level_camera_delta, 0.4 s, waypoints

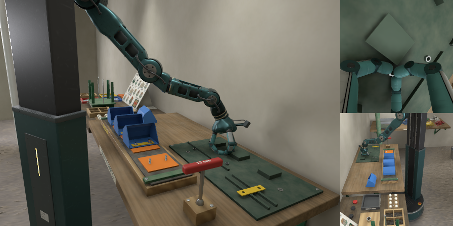R 246 381 805, 8 90 -44, -77 -22 -60, 7, tips 0 -16 136, 4 2 134, -13 8 136. Base. Camera 1242, 1 26 97, 100 -4 0

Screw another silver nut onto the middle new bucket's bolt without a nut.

R491482495496499499493t500503499i501500500m504498498 B500500500
